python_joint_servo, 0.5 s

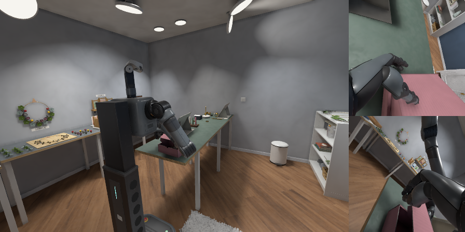R joints 4 35 -49 135 40 -48 -27, 362 91 181, 23 34 -91, 7 93 37, 0, tips 16 41 123, 24 52 125, 6 51 124, -13 52 121. L joints 59 52 -80 82 126 -37 43, 572 91 114, -43 -82 -37, -76 11 64, 89, tips 16 5 124, 29 -101 125, 6 -101 125, -17 -101 121. Torso joints 758. Base. Camera -640 -726 649, 83 52 -20, 52 -85 -4
right.servo_j([0.068, 0.610, -0.857, 2.357, 0.701, -0.838, -0.476])
right.gripper.move(0.000)
right.move_thumb(0.016, 0.041, 0.123)
right.move_index(0.024, 0.052, 0.125)
right.move_middle(0.006, 0.051, 0.124)
right.move_ring(-0.013, 0.052, 0.121)
left.servo_j([1.031, 0.910, -1.405, 1.426, 2.198, -0.640, 0.758])
left.gripper.move(0.089)
left.move_thumb(0.016, 0.005, 0.124)
left.move_index(0.029, -0.101, 0.125)
left.move_middle(0.006, -0.101, 0.125)
left.move_ring(-0.017, -0.101, 0.121)
torso.move(0.758)
base.move(0.000, 0.000, 0.000)

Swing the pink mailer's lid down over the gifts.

right.servo_j([0.128, 0.594, -0.804, 2.351, 0.794, -0.900, -0.436])
right.move_thumb(0.016, 0.043, 0.122)
right.move_index(0.024, 0.049, 0.124)
right.move_middle(0.006, 0.050, 0.124)
left.servo_j([1.014, 0.924, -1.397, 1.459, 2.176, -0.595, 0.713])
left.gripper.move(0.087)
left.move_thumb(0.015, 0.002, 0.124)
left.move_ring(-0.018, -0.101, 0.121)
